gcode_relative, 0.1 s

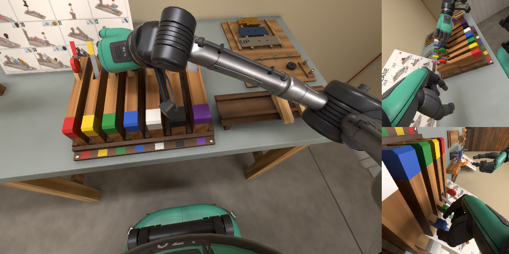R 520 85 909, 77 1 -64, -2 100 -1, 14, tips 15 26 124, 15 67 126, 7 43 73, -10 41 64, -22 39 58. L 469 397 970, 1 0 -100, -33 94 0, 18, tips 15 -24 125, 15 -70 126, 7 -43 74, -10 -40 66, -21 -39 60. Base. Camera 168 -11 1195, 47 -9 -88, -14 -99 3

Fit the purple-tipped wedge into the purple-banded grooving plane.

T1 G91 G1 X-2.5 Y-2.6 Z14.8 A0.0 B3.2 C-0.2 S14.3
T2 G91 G1 X0.0 Y0.0 Z0.0 A0.0 B0.0 C0.0 S18.4
